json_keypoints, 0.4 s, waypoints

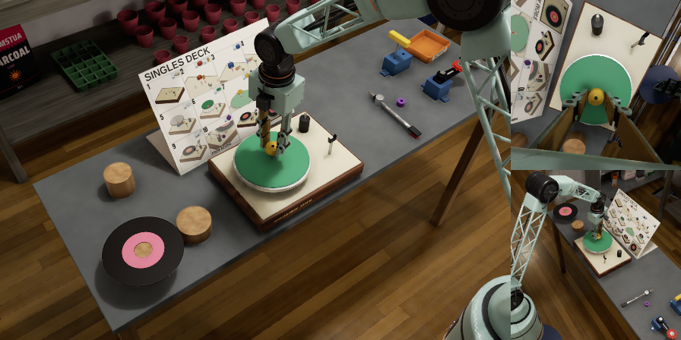R 757 192 168, 0 0 -100, -97 -26 0, 42. Camera 0 806 1207, 52 -38 -76, -58 -81 1
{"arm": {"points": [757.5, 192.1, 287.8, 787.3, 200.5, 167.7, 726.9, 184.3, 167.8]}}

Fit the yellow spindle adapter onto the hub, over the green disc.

{"arm": {"points": [757.0, 192.7, 276.6, 785.2, 200.0, 156.6, 729.0, 184.7, 156.6]}}
